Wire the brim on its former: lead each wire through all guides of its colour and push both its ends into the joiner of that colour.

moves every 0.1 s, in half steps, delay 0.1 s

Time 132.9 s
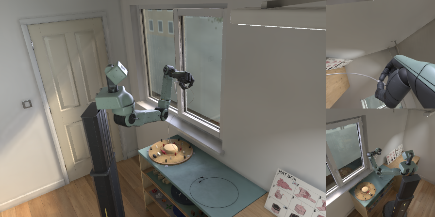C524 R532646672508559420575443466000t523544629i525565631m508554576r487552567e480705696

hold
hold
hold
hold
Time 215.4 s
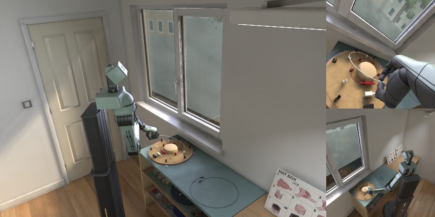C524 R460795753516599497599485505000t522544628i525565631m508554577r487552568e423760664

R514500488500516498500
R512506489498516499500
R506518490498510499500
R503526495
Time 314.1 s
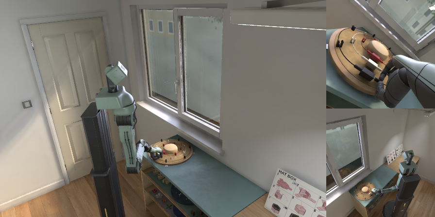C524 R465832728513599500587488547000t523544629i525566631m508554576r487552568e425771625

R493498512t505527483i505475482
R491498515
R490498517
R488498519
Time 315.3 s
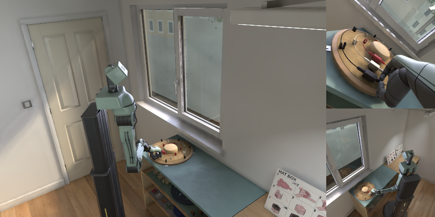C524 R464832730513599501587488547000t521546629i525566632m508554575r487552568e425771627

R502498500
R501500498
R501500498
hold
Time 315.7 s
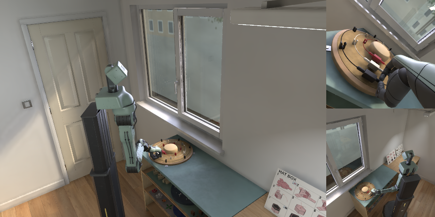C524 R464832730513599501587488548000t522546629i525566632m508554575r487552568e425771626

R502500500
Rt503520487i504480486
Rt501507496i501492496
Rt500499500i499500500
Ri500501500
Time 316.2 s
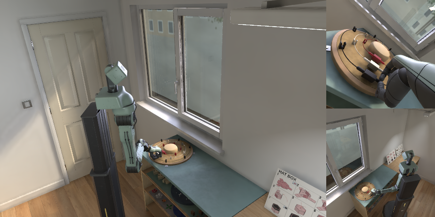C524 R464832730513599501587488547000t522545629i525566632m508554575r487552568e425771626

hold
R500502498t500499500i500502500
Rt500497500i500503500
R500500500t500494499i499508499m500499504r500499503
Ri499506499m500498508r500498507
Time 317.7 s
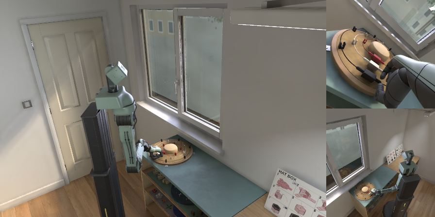C524 R464832730513599501587488547007t522538628i524575630m508553589r487548579e425771626

R507454494t500492501i499508500
R521450485500498500500t500495500
R538452472500496502500
R552454458502496501500
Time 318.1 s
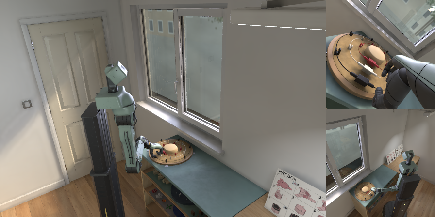C524 R466822728513599501587488548023t522527629i522586630m508553589r487548579e425771624

R562454452502496501500
R566456449502496501500
R566456449502496501500
R564456449500496502500
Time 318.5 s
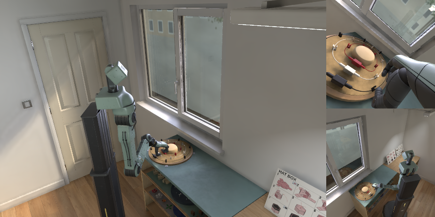C524 R477813720511599503586489550024t522526629i522586630m508553589r487548579e424771616

R564456449500496502500
R564458451502496500500
R559460455502496500500
R543470467
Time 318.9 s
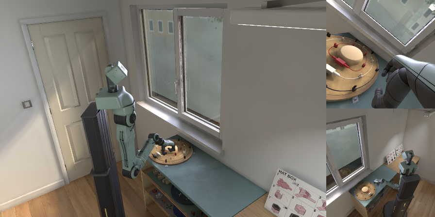C524 R493802707509599505584489554024t522526629i522586630m508553589r487548579e422771613

R528482479500500500500
R514492490
hold
hold
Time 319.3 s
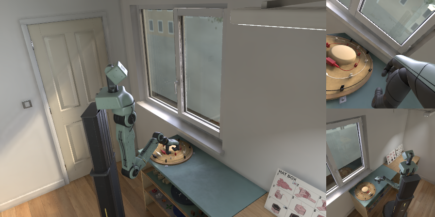C524 R500798701509599506583489555024t522526629i522586630m508553589r487548579e421771614

hold
hold
hold
hold
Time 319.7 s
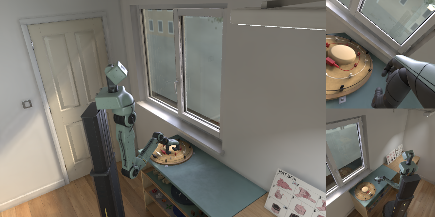C524 R500798701509599506583489555024t522526629i522586630m508553589r487548579e422771614

hold
hold
hold
hold
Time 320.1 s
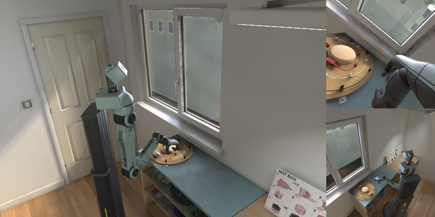C524 R500798701509599506583489555024t522526629i522586630m508553589r487548579e422771614

done
